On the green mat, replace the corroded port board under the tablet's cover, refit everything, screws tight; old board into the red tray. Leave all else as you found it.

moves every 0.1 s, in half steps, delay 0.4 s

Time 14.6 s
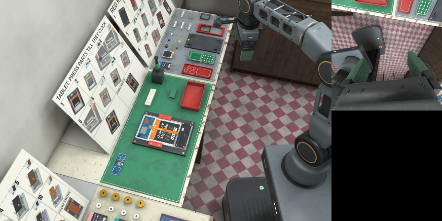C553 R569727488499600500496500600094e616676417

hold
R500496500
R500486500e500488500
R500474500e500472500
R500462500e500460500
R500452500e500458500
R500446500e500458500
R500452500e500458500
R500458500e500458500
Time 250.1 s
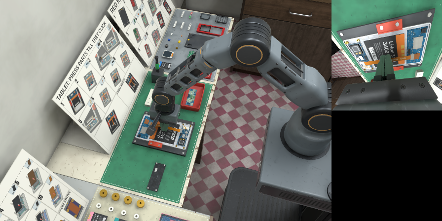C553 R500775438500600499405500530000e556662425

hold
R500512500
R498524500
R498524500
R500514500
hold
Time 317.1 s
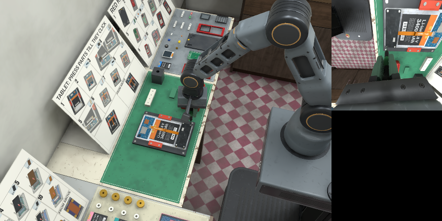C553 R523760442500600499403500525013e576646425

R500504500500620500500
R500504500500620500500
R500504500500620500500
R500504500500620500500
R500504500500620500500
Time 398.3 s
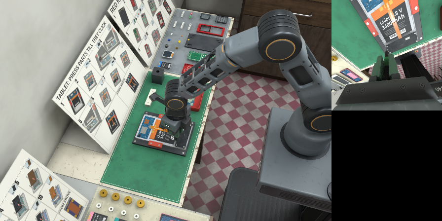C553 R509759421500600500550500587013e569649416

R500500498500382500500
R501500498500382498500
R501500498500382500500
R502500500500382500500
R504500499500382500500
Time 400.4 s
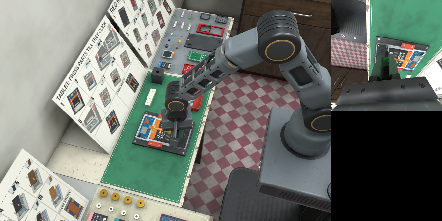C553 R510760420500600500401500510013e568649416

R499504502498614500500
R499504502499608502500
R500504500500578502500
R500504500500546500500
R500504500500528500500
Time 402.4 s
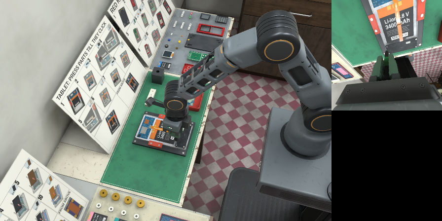C553 R509760421500600500543500590013e568650416

hold
hold
hold
R500494500498496500500
R499484504498492499500
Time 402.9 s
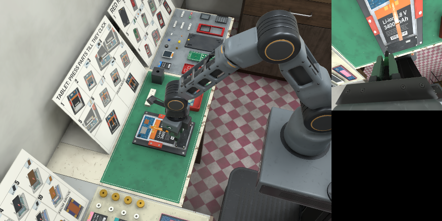C553 R509760421500600500546500589013e568650416

R496470517
R492464539500496500500
R483472570500488500500
R477484597500480500500
R474490610502476500500
R475488612502474500500
R476490609502472500500
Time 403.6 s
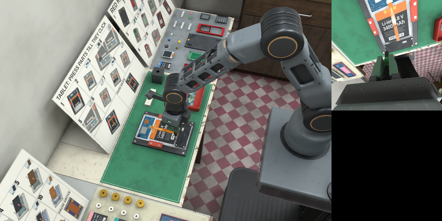C553 R508754427500600499541501591013e570648419

R474490610500472502500
R474490610500474502500
R474488610500474500500
R476492609502474500500
R476494609502472501500
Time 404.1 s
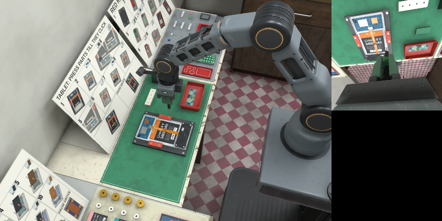C553 R502751456500600499518501598013e566654432

R476496609500472502500
R477496605500474502500
R481500587500478502500
R487500561500484502500
R491500537500490502500
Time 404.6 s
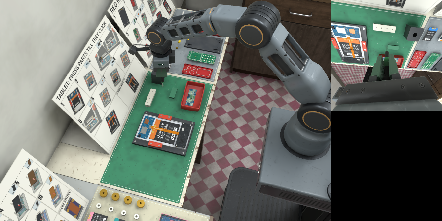C553 R496749485500600499493501600013e561666446

R495500520
R498500509
hold
hold
hold
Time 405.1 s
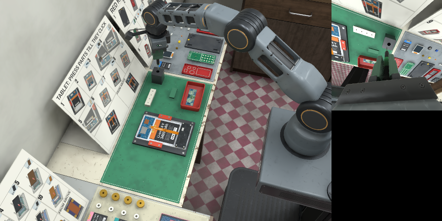C553 R492749503499600499478501597013e558677454

hold
R498518500500498500500
R498536500
R498548500
R498550500
R500550500
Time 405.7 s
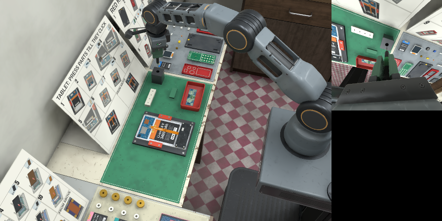C553 R492750503499600499477501597013e558678455

R500542500
R500526500
R500514500
R500506500
hold
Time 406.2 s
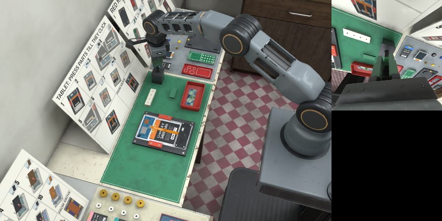C553 R492762503499600499477501597013e556684456

hold
R500500500500500500519
hold
hold
hold
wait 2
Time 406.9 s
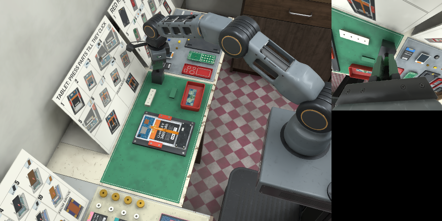C553 R492764503499600499477501597013e556685456

hold
hold
R500480500
R500458500
R502430500501500498500
R507414494501500498514
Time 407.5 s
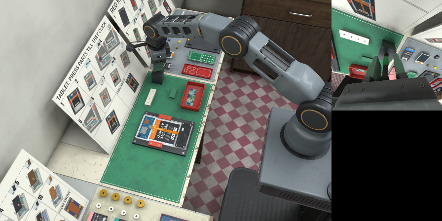C553 R492764503499600499477501597032e556685456

R526420473
R551438450500500498529
R564452436
R564462436500500500536
R554472447
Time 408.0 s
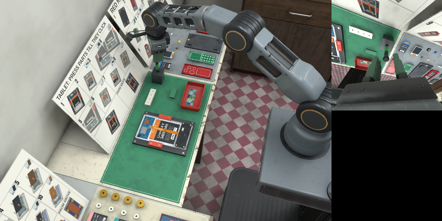C553 R494747501499600500477500597032e560674453

R540480461498500499522
R523488478
R512494489
hold
R501500498
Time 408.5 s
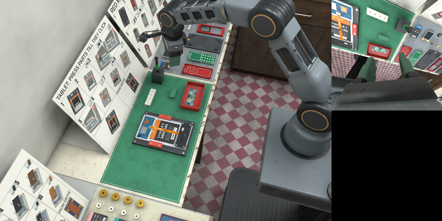C553 R508738487499600500477500597066e572654442

hold
hold
hold
hold
hold
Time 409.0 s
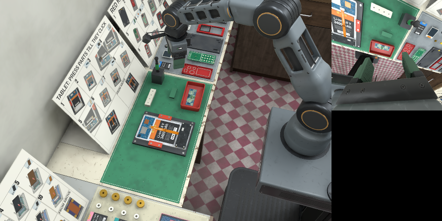C553 R510737485500600499477501597070e573653441

hold
hold
hold
hold
hold
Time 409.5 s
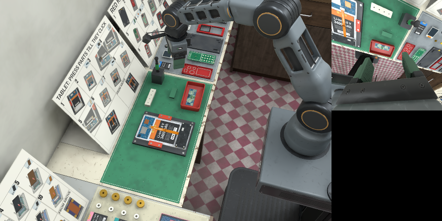C553 R510737485500600499477501597070e573653441

done
